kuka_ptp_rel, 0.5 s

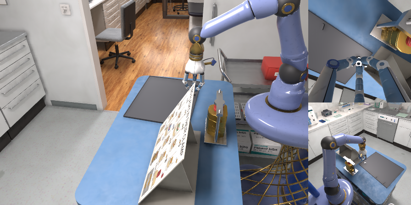R joints -40 20 -37 104 14 59 -91, 485 73 174, 1 0 -100, 1 100 0, 13, tips 0 -16 146, 11 6 146, -14 7 147. Torso joints 571. Base. Camera 437 1064 779, 19 -80 -57, -98 -21 -4

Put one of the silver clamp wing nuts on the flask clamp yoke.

PTP_REL {A1 -3.31, A2 -14.12, A3 11.14, A4 4.28, A5 -10.25, A6 6.26, A7 -37.04}
GRIP(0.0)
